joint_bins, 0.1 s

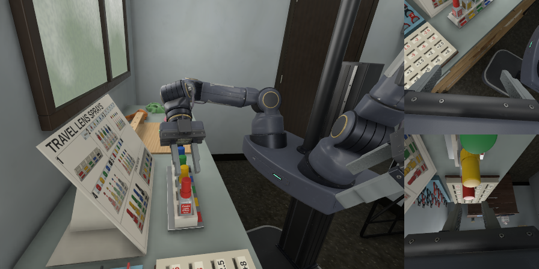R joints 19 77 77 84 116 -52 -29, 535 115 153, 7 75 -65, -100 9 -1, 36. L joints 50 -3 8 107 21 74 -113, 336 352 234, 27 -52 -81, -89 -46 0, 110. Torso joints 530. Base. Camera 678 508 410, -38 -85 -37, -92 39 6

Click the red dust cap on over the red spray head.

117 123 128 118 134 103 115 138 128 128 128 128 128 128 128 255 128 128 128 128
